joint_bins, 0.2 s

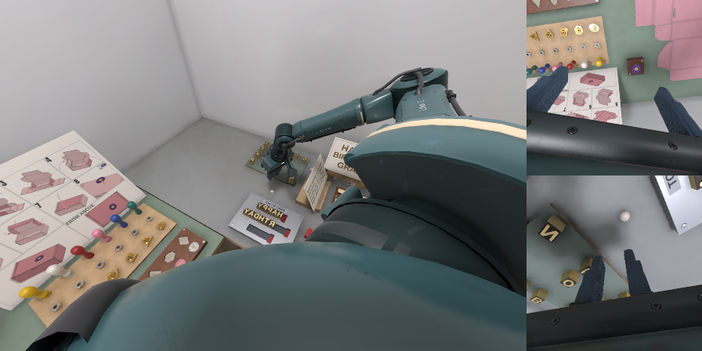R joints 87 74 -119 108 -111 52 -135, 407 -381 72, 19 0 -98, 4 100 0, 26. L joints -28 123 35 93 119 -91 21, 433 392 400, 0 0 -100, 0 100 0, 110. Torso joints 468. Base. Head -41 49. Camera 88 -51 593, 49 -43 -75, -66 -75 0

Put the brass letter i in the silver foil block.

126 122 134 96 137 118 127 61 128 128 128 128 128 128 128 255 128 128 128 128 128 128
